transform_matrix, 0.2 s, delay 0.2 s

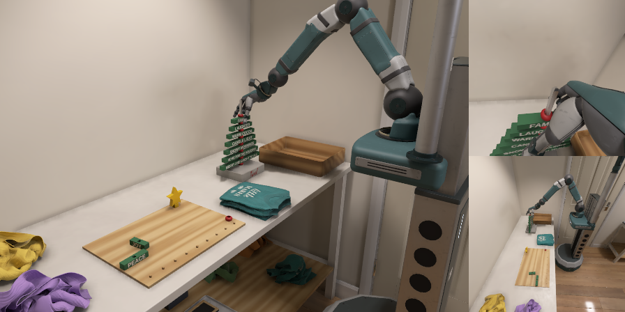R 675 35 995, 25 40 -88, 85 -53 0, 72, tips 15 -12 123, 15 105 124, 6 43 74. Base. Camera -277 1249 1371, 59 -73 -33, -78 -63 0
matrix: 0.464 0.849 0.251 0.675 0.750 -0.528 0.400 0.035 0.472 0.003 -0.882 0.995; gripper: 0.072; thumb: 0.015 -0.012 0.123; index: 0.015 0.105 0.124; middle: 0.006 0.043 0.074
base: 0.000 0.000 0.000

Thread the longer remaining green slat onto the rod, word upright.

matrix: 0.463 0.842 0.278 0.666 0.743 -0.539 0.396 0.025 0.483 0.023 -0.875 1.032; gripper: 0.048; thumb: 0.015 0.005 0.125; index: 0.015 0.090 0.125
